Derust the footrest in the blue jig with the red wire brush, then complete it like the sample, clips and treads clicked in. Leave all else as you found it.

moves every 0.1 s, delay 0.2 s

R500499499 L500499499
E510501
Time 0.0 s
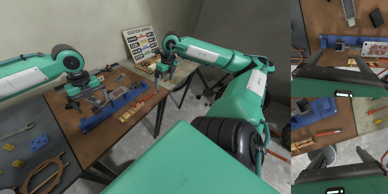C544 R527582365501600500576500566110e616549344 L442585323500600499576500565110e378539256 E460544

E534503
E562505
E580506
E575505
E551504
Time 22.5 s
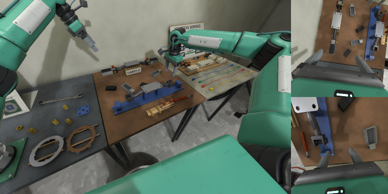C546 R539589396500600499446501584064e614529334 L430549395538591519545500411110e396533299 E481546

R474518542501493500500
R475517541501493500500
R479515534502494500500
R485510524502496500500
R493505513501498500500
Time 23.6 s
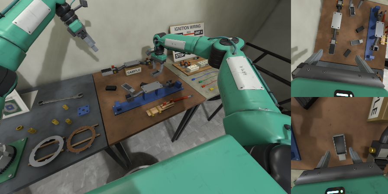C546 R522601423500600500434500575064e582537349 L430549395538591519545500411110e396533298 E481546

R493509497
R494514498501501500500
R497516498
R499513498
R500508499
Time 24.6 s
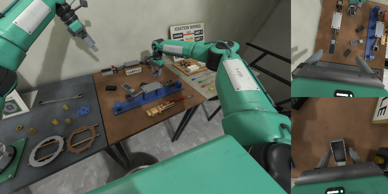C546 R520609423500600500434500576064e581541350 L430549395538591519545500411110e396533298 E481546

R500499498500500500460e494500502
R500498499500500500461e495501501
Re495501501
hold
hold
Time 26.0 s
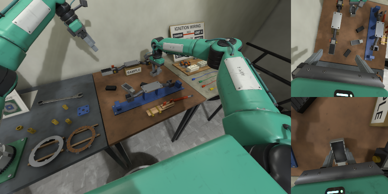C546 R519606421500600500434500576039e581538349 L430548395538591519545500411110e396533298 E481546

R472476457500504500500
R472476455500504500500
R472476455500503500500
R472477455499503500500
R472477456499504500500
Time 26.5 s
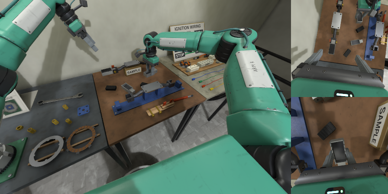C546 R506594400500600501439499579039e584529347 L430548395538591519545500411110e396533299 E481546

R471478456499504500500e488482497
R471481454500503500500
R470486453500503500500
R470491453500504500500
R470496453499504500500
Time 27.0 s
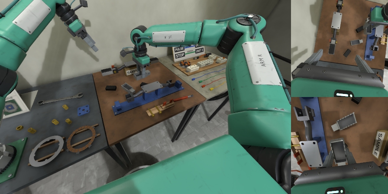C546 R492584377500600501444499583039e581520345 L430548395538591519545500411110e396533299 E481546

R470498453499503500500
R470500452500503500500
R470502453500504500500
R471506454500504501500e470492499
R474509458500503501500
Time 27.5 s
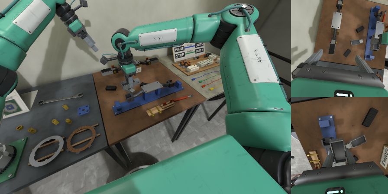C546 R478583355501600500449500586039e571515344 L430549395538591519545500411110e396533299 E481546

R480509468500502500500
R487507479499502500500
R494503490
R499500496
hold
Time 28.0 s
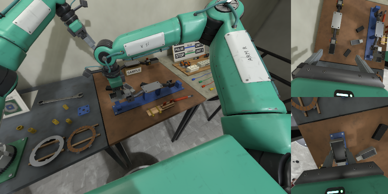C546 R466587336501600500455500589039e558512344 L430549395538591519545500411110e397533299 E481546

R501499499
hold
hold
R501499500
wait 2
R501499499
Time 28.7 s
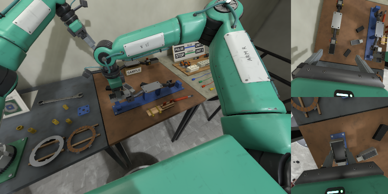C546 R466588335500600500454500589039e557512344 L430549395538591519545500411110e397533299 E481546

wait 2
R501502498
R501504497
R501506498500499500500
R501505499
R500504501
R499504502
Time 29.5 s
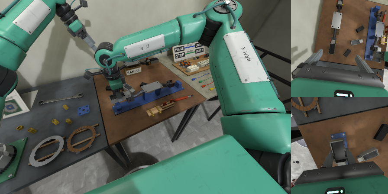C546 R466589335500600500454500589039e557513344 L430549395538591519545500411110e397533299 E481546

R500509501
R500514500
R501519500
R502519500
R503507500
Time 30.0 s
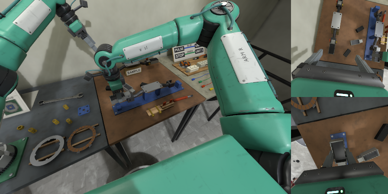C546 R466591336502600500454501589039e556513345 L430548396538591519545500411110e396533300 E481546

R503502500
R502501499
R502501500
hold
hold
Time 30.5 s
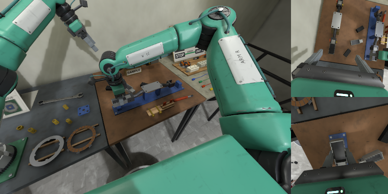C546 R467597336500600500454500589039e557516346 L430548395538591519545500411110e397533299 E481546

R502501499500500500515
hold
hold
hold
R500497499
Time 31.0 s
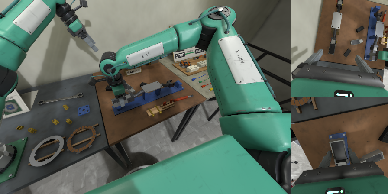C546 R467597336500600500454500589054e557516346 L430549395538591519545500411110e397533299 E481546

R500490499
R500483500500499500500
R501477501500494500500
R501476503500486500510
R501483506500475500500
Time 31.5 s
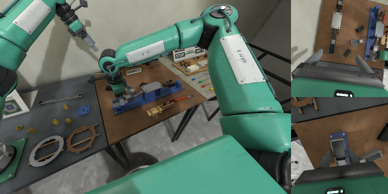C546 R467594336500600500453500588054e558515345 L430549395538591519545500411110e397533299 E481546

R501493509500465500500
R501499511501460500500
R502500511501459500500
R502499511501459500500
R502499510500459500500e501511504
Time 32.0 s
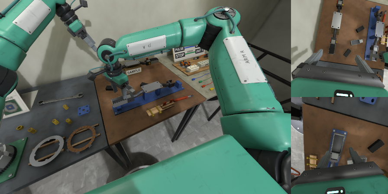C546 R467587340500600500418500557064e560517346 L430549395538591519545500411110e397533299 E481546

R501499510500459500500
R501500510501459500500
R501500510501459500500
R502499510500459499500
R502499511500460499500
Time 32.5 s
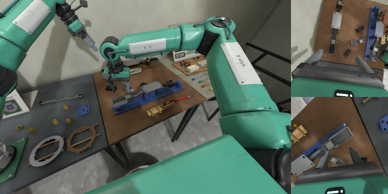C546 R468587346500600500401500486064e562523348 L430549395538591519545500411110e397533299 E481546

R501499511501460500500
R501499510501459500500
R502499510500459500500
R502500510500459500500e500508502
R501501510500459500500
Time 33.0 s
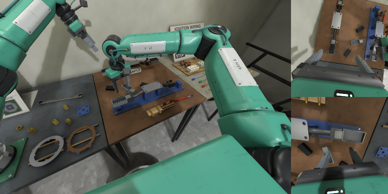C546 R468587351500600501430500428064e563528350 L430549395538591519545500411110e397533299 E481546

R501501511501459500500
R501503511501459500500
R502504510500459499500
R502505510500459499500
R501505510501459500500
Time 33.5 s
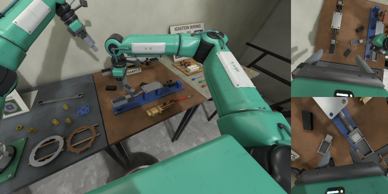C546 R469588358500600501504501400064e563533351 L430548395538591519545500411110e397533299 E481546

R501507510500459500500
R501507511500459500500e499507501
R501507511500459500500e499506501
R502506510501459500500e498510502
R502507510501459499500e497511502
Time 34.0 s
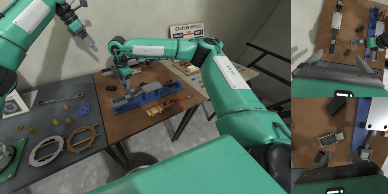C546 R469591363500600500565500424064e563538352 L430548395538591519545500411110e397533299 E481546

R501507510501459499500e498509501
R501507511500459500500
R501507510500459500500
R502507510500459499500
R501506510501459499500
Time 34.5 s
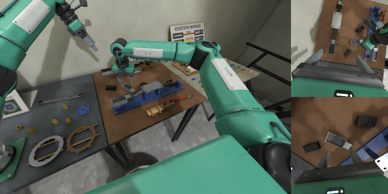C546 R470595369500600500600500495064e563541353 L430548395538591519545500411110e397533299 E481546

R501507510501460500500
R501506509500464500500
R502505508500469499500
R501502504500481500500
R500500501500493500500
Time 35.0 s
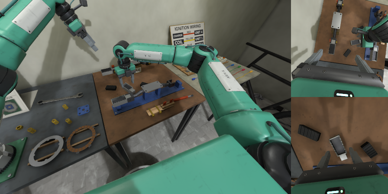C546 R470599375500600500579500562064e563545353 L430548395538591519545500411110e397533299 E481546

hold
R500499499501500500500
hold
hold
R498503497
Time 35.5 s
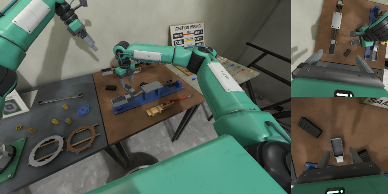C546 R470600376500600500567500574064e562546353 L430548395538591519545500411110e397533299 E481546

R497508495
R497514495
R499516497
R500515498
R500512499
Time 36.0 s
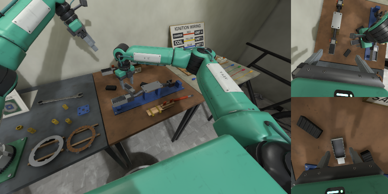C546 R469603375500600501567500574064e562548353 L430548395538591519545500411110e397533299 E481546

R500506499
hold
hold
R500499499499500500460
R500499499499500500460
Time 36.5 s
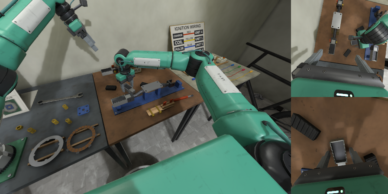C546 R469609375500600501567500574064e562551353 L430548395538591519545500411110e397533299 E481546

R500499499500500500460
R500499499501500500461
hold
hold
hold
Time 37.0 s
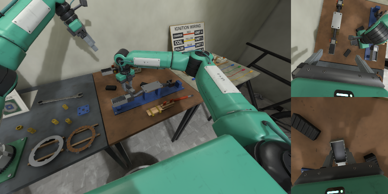C546 R469609375500600500567500574039e562551353 L430548395538591519545500411110e397533299 E481546

hold
R502492499500501500500
R505483499500503500500e503489499
R516471500500510500500
R527464500500517500500
R534459501500522500500
R537459500500524500500
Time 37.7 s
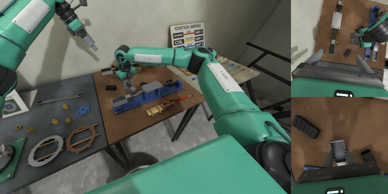C546 R472602375500600500572500570039e564546353 L431548395538591519545500411110e397532299 E481546

R541464501500527500500
R546471501499530500500
R550481501499533500500
R553490501499535499500
R554496501500536499500e542498485
